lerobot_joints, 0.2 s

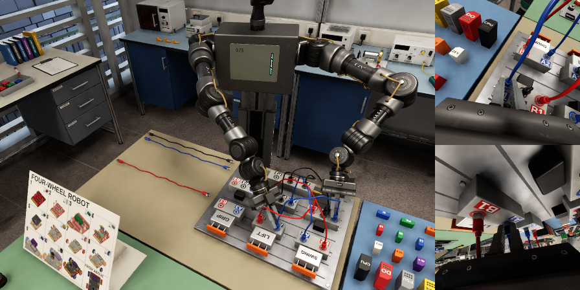R joints 80 -17 -122 37 -21 0 -67, 716 169 70, 51 49 -71, -69 72 0, 12. L joints 87 53 -123 101 -16 -37 -61, 637 372 71, 72 -1 -69, -2 -100 0, 12. Torso joints 812. Base. Camera 1377 154 940, -75 -21 -62, -23 97 -4
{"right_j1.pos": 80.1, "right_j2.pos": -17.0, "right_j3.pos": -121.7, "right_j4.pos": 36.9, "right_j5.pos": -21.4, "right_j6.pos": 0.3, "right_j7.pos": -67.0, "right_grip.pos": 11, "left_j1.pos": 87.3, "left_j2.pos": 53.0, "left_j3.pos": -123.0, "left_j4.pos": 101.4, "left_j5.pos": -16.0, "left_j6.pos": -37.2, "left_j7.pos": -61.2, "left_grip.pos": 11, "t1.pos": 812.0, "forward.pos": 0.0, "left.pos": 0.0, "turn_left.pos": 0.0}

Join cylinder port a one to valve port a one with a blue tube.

{"right_j1.pos": 80.5, "right_j2.pos": -16.5, "right_j3.pos": -121.5, "right_j4.pos": 38.1, "right_j5.pos": -21.6, "right_j6.pos": -0.3, "right_j7.pos": -66.8, "right_grip.pos": 0, "left_j1.pos": 87.3, "left_j2.pos": 53.0, "left_j3.pos": -122.9, "left_j4.pos": 101.8, "left_j5.pos": -15.5, "left_j6.pos": -38.0, "left_j7.pos": -61.5, "left_grip.pos": 0, "t1.pos": 812.7, "forward.pos": -0.3, "left.pos": 0.0, "turn_left.pos": 0.0}
